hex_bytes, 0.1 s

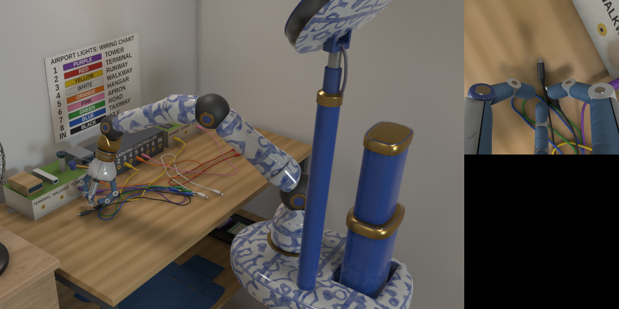R -391 926 1418, -26 95 -19, 7 22 97, 19, tips 0 -18 132, 16 8 133, -15 9 133. Base. Camera 960, 2 46 89, 100 -4 0

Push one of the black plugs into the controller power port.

800800800800800800EA78008008008008008008267EA7B6800800800
